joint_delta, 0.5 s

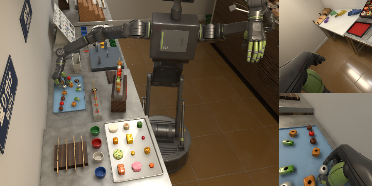R joints 125 127 -132 51 129 -58 -52, 129 -709 25, 20 36 -91, 87 -49 0, 14, tips 15 25 125, 15 64 126, 7 44 71, -10 40 62, -21 39 57. L joints 132 51 -87 85 92 -97 35, 481 288 553, 0 0 -100, -100 0 0, 96, tips 15 12 123, 21 -106 124, 4 -106 125, -13 -107 122, -28 -104 102. Torso joints 465. Base. Camera 1566 -160 1161, -78 -2 -63, -5 100 3

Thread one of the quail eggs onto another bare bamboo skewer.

R363510612689481492573486t500507499i501494499m500500497r500500499l500501499 B500500500
